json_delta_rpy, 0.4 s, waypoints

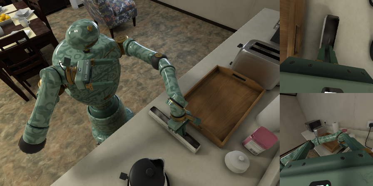R 436 -48 369, 58 81 -7, 81 -59 -1, 110. L 727 94 41, 33 -2 -94, -3 -100 1, 11. Camera 853 -238 796, -48 38 -79, 68 73 -6

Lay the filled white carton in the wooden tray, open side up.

{"right": {"position": {"x": -0.2, "y": -0.1, "z": 0.1}}, "left": {"position": {"x": -25.3, "y": -0.4, "z": 46.2}, "rotation": {"roll": -0.2, "pitch": -7.8, "yaw": 0.8}}}
